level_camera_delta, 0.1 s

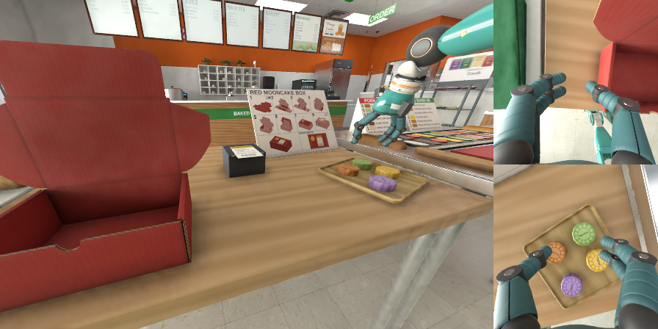R 382 119 500, -3 93 36, 100 2 3, 73, tips 0 -46 145, 12 45 147, -12 45 147. L -406 86 145, -9 95 30, 95 0 30, 29, tips 0 24 146, 12 -22 146, -12 -22 146. Base. Head -17 22. Camera 230, 0 37 93, 100 0 0

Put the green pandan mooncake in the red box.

R520535526500500499501t500500500i500500500m500501500 L500501500500500500501t500499500i500500500m500500500 B500500500
